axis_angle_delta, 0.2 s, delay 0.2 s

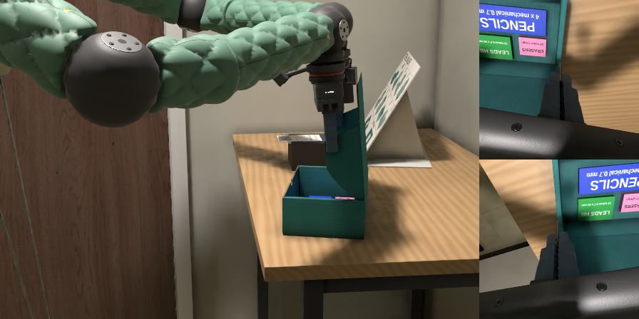R 812 40 183, 8 -1 -100, -9 100 -2, 2. L 824 275 184, 8 0 -100, 19 98 1, 2. Base. Camera 829 -1205 471, -15 96 -25, 99 15 -2

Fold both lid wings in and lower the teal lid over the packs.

right position: -3.5 1.3 -3.2; rotation: 0.09 -0.88 -0.47 25.1; gripper: 0.0
left position: -3.7 -0.9 -3.2; rotation: -0.17 -0.86 0.48 25.4; gripper: 0.1
base: 0.0 0.0 0.0
